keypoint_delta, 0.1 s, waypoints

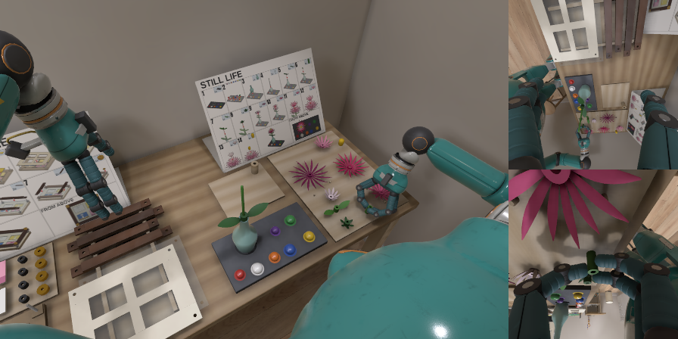R 321 725 484, -39 87 -32, 64 0 -77, 5, tips 0 -14 129, 12 10 131, -12 6 131. L -265 406 345, 18 98 6, -32 1 95, 126, tips 0 75 145, 12 -74 147, -12 -74 147. Base. Camera 750, -1 75 66, 100 1 0

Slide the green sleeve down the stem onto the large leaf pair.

R499494500503500496498500503t500502499i500496499m500501499 L500500500502500500500500500 B500500500
